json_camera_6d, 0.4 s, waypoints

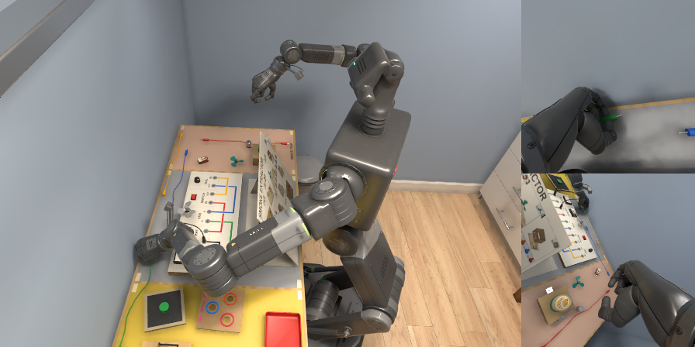R 6 -288 1439, -10 59 80, -88 33 -35, 9, tips 18 29 107, 18 64 108, 7 43 74, -10 41 66, -21 39 60. L -387 265 1278, -15 39 91, 96 -16 22, 2, tips 18 -34 106, 19 -57 107, 6 -45 63, -10 -42 56, -22 -41 51. Base. Camera 1118, 4 -71 -70
{"right": {"position": [0.006, -0.288, 1.439], "rotation": [0.467, 0.740, -0.484, -0.878, 0.326, -0.350], "gripper": 0.009, "thumb": [0.018, 0.029, 0.107], "index": [0.018, 0.064, 0.108], "middle": [0.007, 0.043, 0.074], "ring": [-0.010, 0.041, 0.066], "little": [-0.021, 0.039, 0.060]}, "left": {"position": [-0.387, 0.265, 1.278], "rotation": [-0.229, -0.908, 0.351, 0.962, -0.155, 0.225], "gripper": 0.002, "thumb": [0.018, -0.034, 0.106], "index": [0.019, -0.057, 0.107], "middle": [0.006, -0.045, 0.063], "ring": [-0.010, -0.042, 0.056], "little": [-0.022, -0.041, 0.051]}, "base": [0.000, 0.000, 0.000]}

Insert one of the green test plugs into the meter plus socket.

{"right": {"position": [0.007, -0.288, 1.438], "rotation": [0.467, 0.740, -0.484, -0.878, 0.325, -0.350], "gripper": 0.009, "thumb": [0.018, 0.030, 0.107], "index": [0.017, 0.064, 0.108], "middle": [0.007, 0.044, 0.074], "ring": [-0.010, 0.041, 0.066], "little": [-0.021, 0.039, 0.060]}, "left": {"position": [-0.372, 0.246, 1.186], "rotation": [-0.165, -0.880, 0.445, 0.967, -0.057, 0.246], "gripper": 0.000, "thumb": [0.018, -0.038, 0.104], "index": [0.020, -0.052, 0.106], "middle": [0.006, -0.044, 0.064], "ring": [-0.010, -0.042, 0.056], "little": [-0.021, -0.041, 0.052]}, "base": [0.000, 0.000, 0.000]}
